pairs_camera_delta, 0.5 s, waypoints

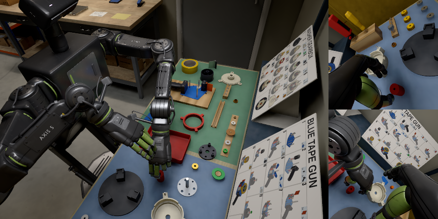R -89 110 650, 6 71 70, 97 12 -21, 96, tips 15 -12 123, 21 106 124, 4 106 125, -13 107 122, -28 104 102. L -24 209 791, 7 70 71, 12 -71 69, 46, tips 15 -17 125, 24 -77 125, 7 -77 125, -10 -40 66, -22 -39 60. Base. Camera 799, -7 -71 -70

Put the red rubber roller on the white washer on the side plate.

R: position x=+0 y=-1 z=+0 thumb thumb_x=+0 thumb_y=+0 thumb_z=+0 index index_x=+0 index_y=+0 index_z=+0 middle middle_x=+0 middle_y=+0 middle_z=+0 ring ring_x=+0 ring_y=+0 ring_z=+0 little little_x=+0 little_y=+0 little_z=+0 | L: position x=+2 y=+23 z=+21 rotation rx=-0.4 ry=+1.4 rz=+1.4 grip=-1 thumb thumb_x=+0 thumb_y=+0 thumb_z=+0 ring ring_x=+0 ring_y=+0 ring_z=+0 little little_x=+0 little_y=+0 little_z=+0 | base forward=+0 left=+0 turn_left=+0.0
